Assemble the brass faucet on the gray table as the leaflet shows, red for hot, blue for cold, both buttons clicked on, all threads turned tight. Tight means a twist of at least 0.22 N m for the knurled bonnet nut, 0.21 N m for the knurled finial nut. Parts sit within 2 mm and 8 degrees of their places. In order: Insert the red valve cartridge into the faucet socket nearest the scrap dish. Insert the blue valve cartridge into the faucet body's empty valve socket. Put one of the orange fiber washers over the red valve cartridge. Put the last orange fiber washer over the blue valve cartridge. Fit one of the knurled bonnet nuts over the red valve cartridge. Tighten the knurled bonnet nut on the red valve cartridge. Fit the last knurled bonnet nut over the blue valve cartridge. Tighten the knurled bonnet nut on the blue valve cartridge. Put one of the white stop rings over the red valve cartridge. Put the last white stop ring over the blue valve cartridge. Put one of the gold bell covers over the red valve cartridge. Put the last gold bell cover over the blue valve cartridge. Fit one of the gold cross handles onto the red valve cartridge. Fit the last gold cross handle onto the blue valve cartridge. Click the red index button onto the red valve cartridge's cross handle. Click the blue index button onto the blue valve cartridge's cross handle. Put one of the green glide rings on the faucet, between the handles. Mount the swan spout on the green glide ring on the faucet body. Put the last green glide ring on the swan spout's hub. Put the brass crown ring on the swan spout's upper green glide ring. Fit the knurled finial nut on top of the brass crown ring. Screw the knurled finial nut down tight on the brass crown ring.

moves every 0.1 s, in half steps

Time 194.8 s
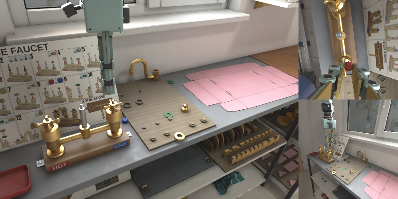C534 R473576386501600501476499597018e537396359

R408476439
R407478440
R407484440
R410490440
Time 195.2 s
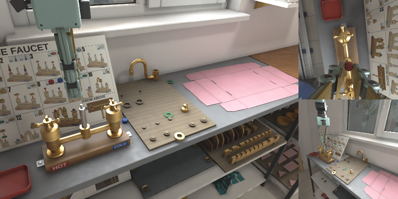C534 R453571373501600501476500597018e529399349

R420502447
R435512457
R458524472
R477532486
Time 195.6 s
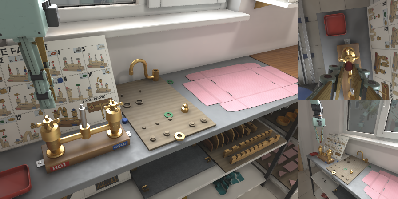C534 R441574365501600501476500597018e522406343

R492532497
R499530501
R501518501
hold
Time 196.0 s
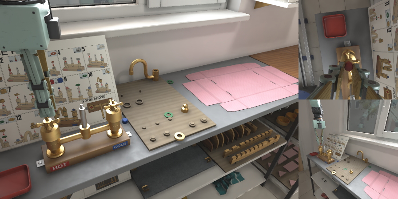C534 R441579365500600500476500597018e519409344

hold
hold
hold
R500508500
R500516500
